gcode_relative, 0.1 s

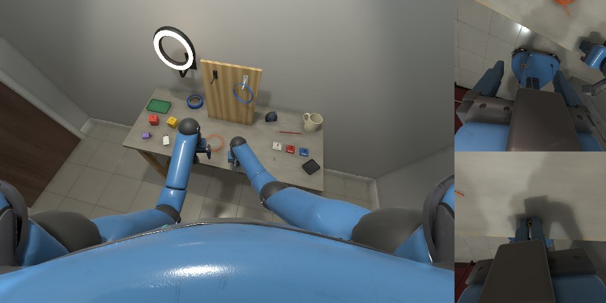R 504 -55 12, 0 0 -100, 0 -100 0, 9. L 470 134 190, 0 0 -100, 0 -100 0, 94. Base. Camera 95 0 938, 47 0 -88, -1 -100 0

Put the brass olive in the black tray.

T1 G91 G1 X0.2 Y-1.7 Z8.9 A0.0 B0.0 C0.0 S0.0
